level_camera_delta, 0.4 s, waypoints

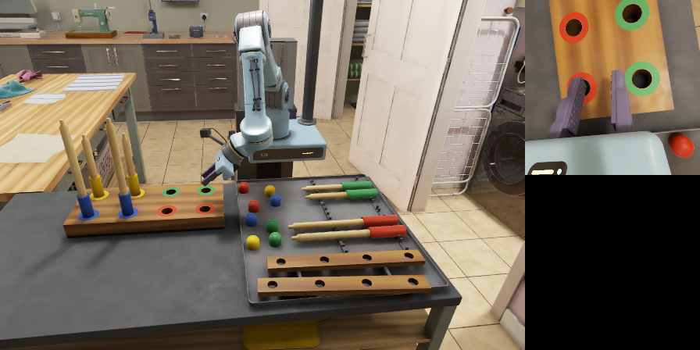R -154 499 877, -75 66 -8, -12 -1 99, 31. Base. Camera 1478, 1 49 87, 100 -1 0

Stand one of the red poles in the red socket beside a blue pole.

R648508474506500456500 B500500500
